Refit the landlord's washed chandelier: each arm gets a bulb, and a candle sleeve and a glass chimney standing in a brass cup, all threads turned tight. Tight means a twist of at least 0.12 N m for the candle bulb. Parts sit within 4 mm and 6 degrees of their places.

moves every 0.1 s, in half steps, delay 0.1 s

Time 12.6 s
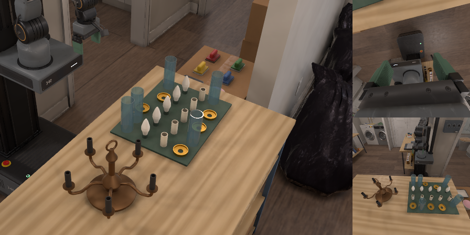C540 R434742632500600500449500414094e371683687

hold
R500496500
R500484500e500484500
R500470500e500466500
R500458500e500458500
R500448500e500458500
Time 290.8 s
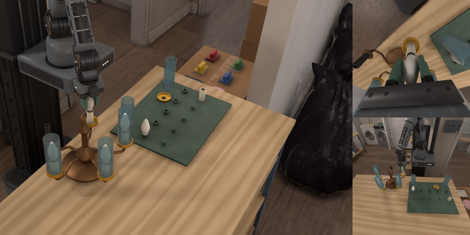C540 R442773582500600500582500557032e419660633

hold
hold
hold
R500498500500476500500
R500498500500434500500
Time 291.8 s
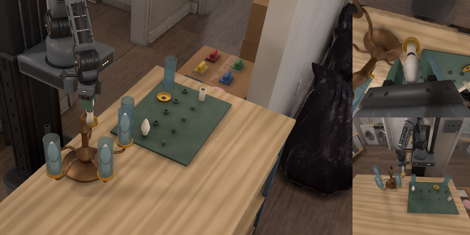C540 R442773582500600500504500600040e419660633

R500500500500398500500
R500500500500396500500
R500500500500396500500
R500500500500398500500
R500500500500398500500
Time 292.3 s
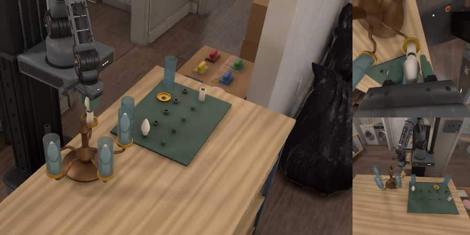C540 R442773582500600500418500558040e419660633

R500500500500398500500
R500500500500398500500
R500500500500398500500
R500500500500398500500
R500500500500398500500
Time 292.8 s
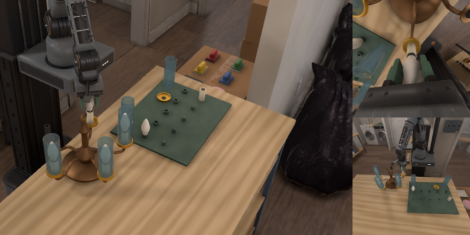C540 R442773582500600500411500455040e419660633

R500500500500398500500
R500500500500398500500
R500500500500398500500
R500500500499398502500
R500500500499396502500
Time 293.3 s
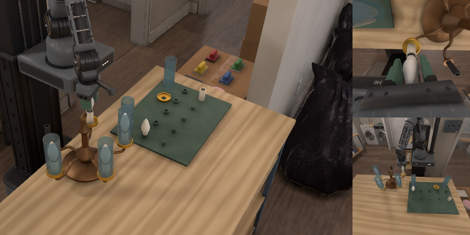C540 R442773582500600500489500401040e419660633

R500500500500396500500
R500500500500398500500
R500500500500398500500
R500500500500398500500
R500500500500398500500
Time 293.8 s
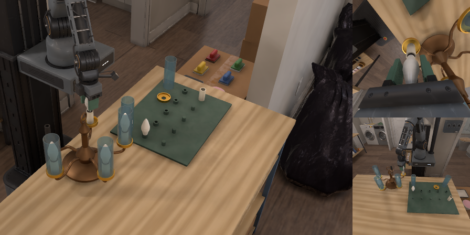C540 R442773582500600500571500429040e419660633

R500500500500398500500
R500500500500398500500
R500500500500398500500
R500500500500422500500
R500500500500464500500
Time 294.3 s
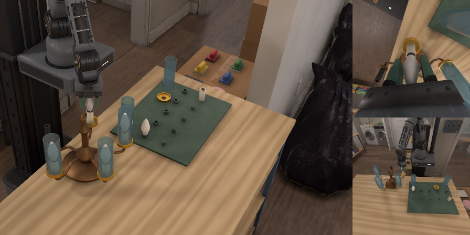C540 R442773582500600500599500517040e419660633

hold
hold
R500500500500500500488
hold
hold
hold
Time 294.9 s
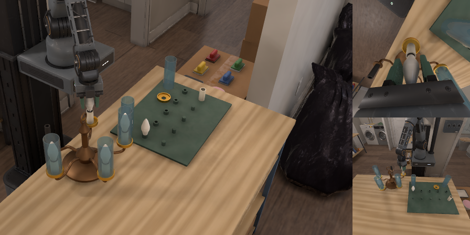C540 R442773582500600500597500526038e419660633

hold
hold
R500500500500508500500
R500500500500544500500
R500500500500582500500
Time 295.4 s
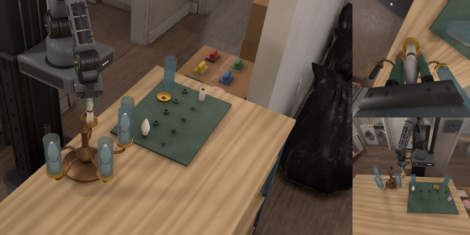C540 R442773582500600500598500519032e419660633

R500500500500598500500
R500500500500602500500
R502500501500602500500
R502500501500602500500
R502500501500602500500
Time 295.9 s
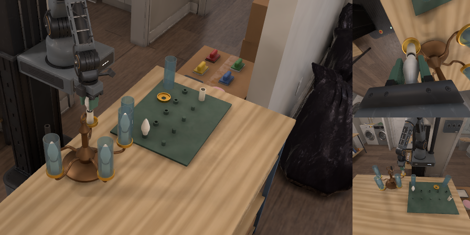C540 R442773582500600500566500425032e419660633

R502500501500602500500
R503500500500604500500
R503500500500604500500
R501500498500602500500
R501500498500602500500
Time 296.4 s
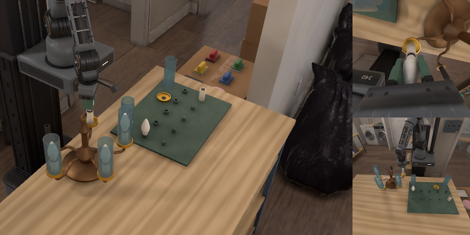C540 R442773582500600500473500404032e419660633

R501500498498602499500
R501500498498602499500
R501500498500602500500
R501500498500602500500
R501500498500602500500
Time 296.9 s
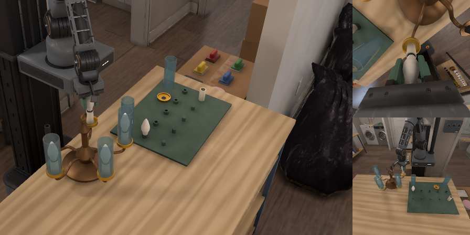C540 R442773583500600500405500470032e419660633

R501500498500602500500
R501500498498602499500
R501500498498602499500
R501500498500604500500
R501500498501598498500
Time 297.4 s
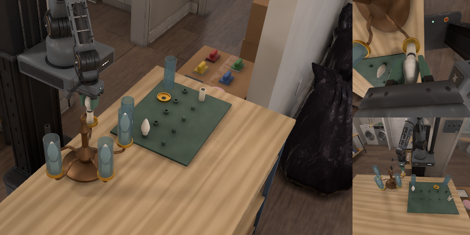C540 R442773583499600500416499555032e419660633

R501500498498572499500
R500500500498548499500
R500500500500536500500
R500500500500534500500
R500500500498534499500
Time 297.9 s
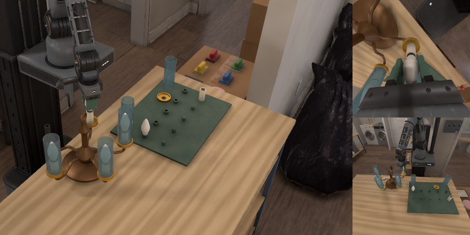C540 R442774582500600500459500591032e419660633

R500500500500538500500
R500500500500562500500
R500500500500588500500
R500500500500600500500
R500500500500602500500
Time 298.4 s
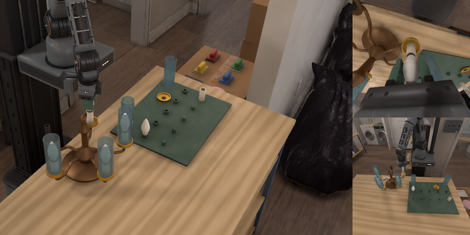C540 R442774582500600500529500596032e419660633

R500500500500602500500
R500500500500596500500
R500500500500560500500
hold
hold
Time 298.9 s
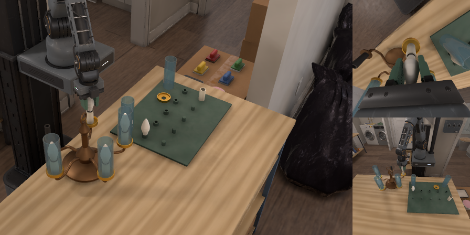C540 R442774582500600500582500558032e419660633

hold
R500500500500500500510
R500500500500500500508
hold
hold
R500500500500476500500
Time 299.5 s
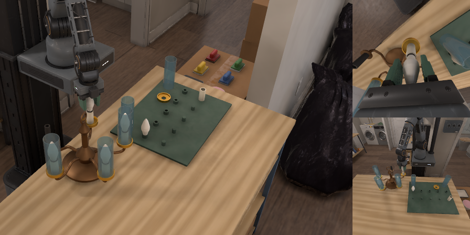C540 R442774582500600500582500558042e419660633

R500500500500434500500
R500500500500406500500
R500500500500400500500
R500500500500398500500
R500500500500398500500
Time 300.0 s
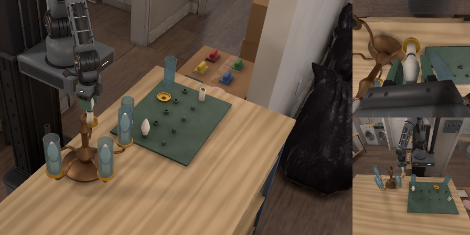C540 R442774582500600500513500599040e419660633

R500500500500398500500
R500500500500398500500
R500500500500398500500
R500498500500398500500
R500498500500398500500
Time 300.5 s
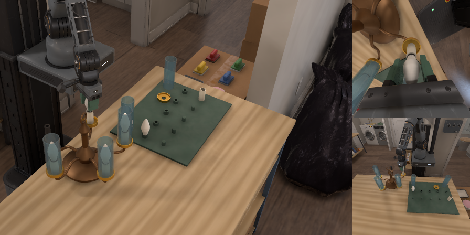C540 R442774582500600500424500565040e419660633

R500500500500396500500
R500500500500396500500
R500500500500398500500
R500500500500398500500
R500500500500398500500
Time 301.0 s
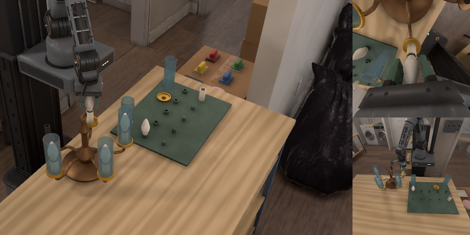C540 R442774582500600500404500472040e419660633

R500500500500398500500
R500500500500398500500
R500500500499398502500
R500500500499398502500
R500500500500398500500
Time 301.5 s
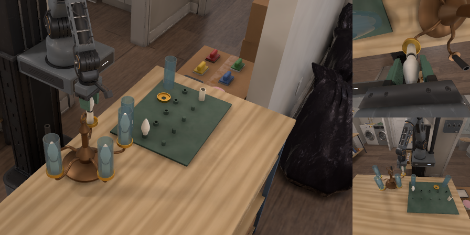C540 R442774582500600500461500408040e419660633

R500500500500398500500
R500500500500398500500
R500500500500398500500
R500500500500398500500
R500500500500398500500
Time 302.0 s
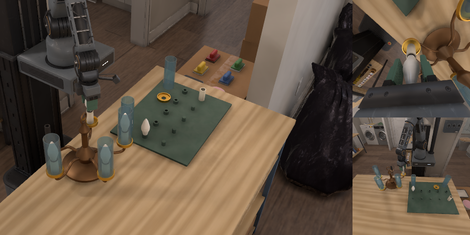C540 R442774582500600500563500423040e419660633

R500500500500398500500
R500500500500398500500
R500500500500398500500
R500500500498396499500
R500500500498420499500
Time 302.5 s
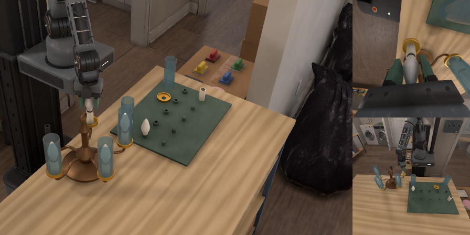C540 R442774582500600500599500511040e419660633

R500500500500464500500
hold
hold
hold
R500500500500500500488
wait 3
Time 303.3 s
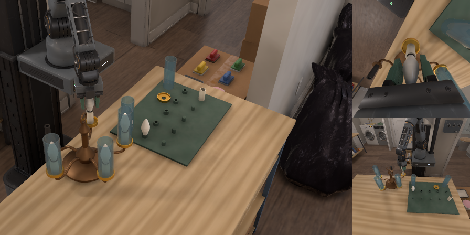C540 R442774582500600500596500527040e419660633

hold
hold
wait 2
R500500500500524500500
R500500500500566500500
R500500500500594500500
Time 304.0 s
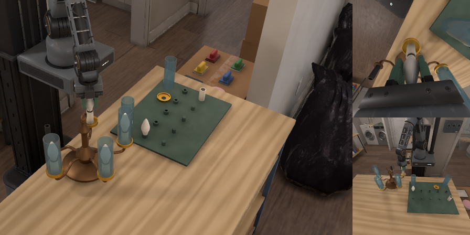C540 R442774582500600500599500512032e419660633

R500500500500602500500
R500500500500602500500
R500500500500602500500
R500500500500602500500
R500500500500602500500
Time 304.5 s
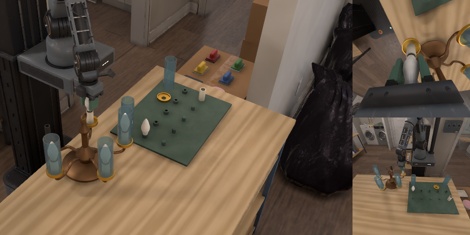C540 R442774582500600500573500431032e419660633

R500500500500602500500
R501500498501604498500
R501500498501604498500
R501500498500602500500
R501500498500602500500
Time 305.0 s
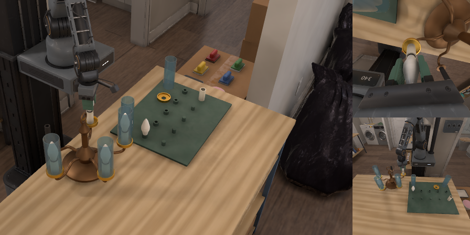C540 R442774582500600500482500402032e419660632

R501500498501602498500
R501500498501602498500
R501500498500604500500
R501500498500604500500
R501500498500602497500
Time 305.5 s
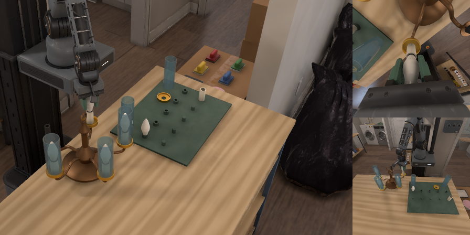C540 R442774582499600500404499470032e419660632

R501500498500602497500
R501500498500602500500
R501500498500602500500
R501500498500604497500
R501500498498588499500
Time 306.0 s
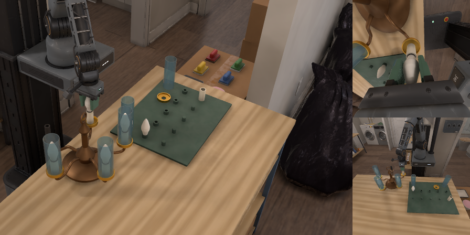C540 R442774582500600500423499563032e419660632

R501500498500558500500
R500500500498540499500
R500500500498534499500
R500500500500534500500
R500500500500534500500
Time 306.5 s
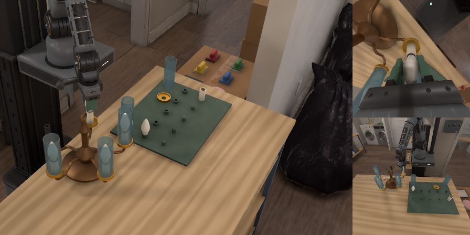C540 R442774582500600500463500593032e419660632

R500500500500550500500
R500500500500578500500
R500500500500596500500
R500500500500602500500
R500500500500602500500
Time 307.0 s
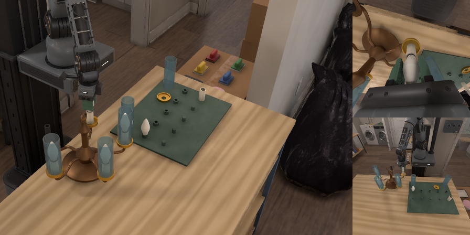C540 R442774582500600500530500595032e419660632

R500500500498602499500
R500500500498578499500
R500500500500536500500
R500500500500510500500
hold
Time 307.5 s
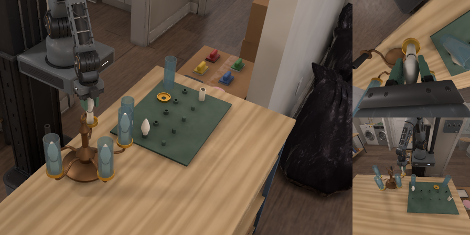C540 R442774582500600500582500557032e419660632

hold
R500500500500498500510
R500500500500498500508
hold
hold
